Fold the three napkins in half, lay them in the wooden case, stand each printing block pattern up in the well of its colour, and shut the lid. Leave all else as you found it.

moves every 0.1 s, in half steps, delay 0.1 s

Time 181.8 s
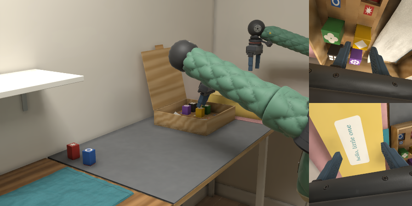C515 R631583722500600500439500421084e747571697 L557625698470593523440500420041e525544572

L469462443
L457464427500498500504
L447472417500498500500e457480437
L446480416500496500500
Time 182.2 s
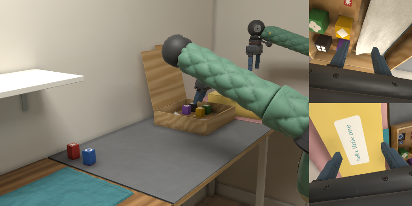C515 R631583722500600500439500421084e746571697 L549618685470593522441500419048e518538561

L446488420
L446496423500496500500
L443498423
L440498418500498500503
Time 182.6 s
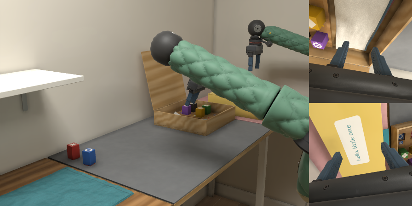C515 R631583722500600500439500421084e747571697 L538616669469592522443500418048e508534545

L438498416498498501500e465500431
L437496415500496503504e467498427
L436496413e466504423
L433500410500498500500e466510416
